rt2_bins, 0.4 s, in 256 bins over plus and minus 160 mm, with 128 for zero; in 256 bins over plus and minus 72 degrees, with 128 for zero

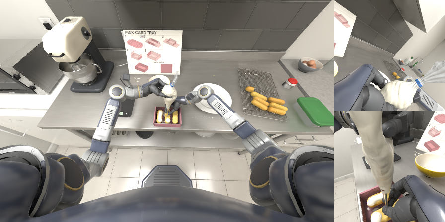R 451 -10 65, -45 46 -76, 71 71 0, 2, tips 15 38 125, 24 55 125, 6 55 125, -10 40 65, -21 39 59. L 461 -20 235, -36 -91 -19, -93 37 -4, 7, tips 14 -24 125, 23 -45 124, 6 -47 126, -10 -42 60, -21 -41 55. Base. Head 0 58. Camera 103 0 640, 53 0 -85, 0 -100 0

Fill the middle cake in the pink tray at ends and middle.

0 128 128 128 128 128 128 253 128 128 128 128 128 128 128 128 128 128 128 128 128 128 128 128 128 128 128 128 128 255 130 111 122 125 135 125 127 135 123 128 128 128 128 128 127 128 128 128 128 128
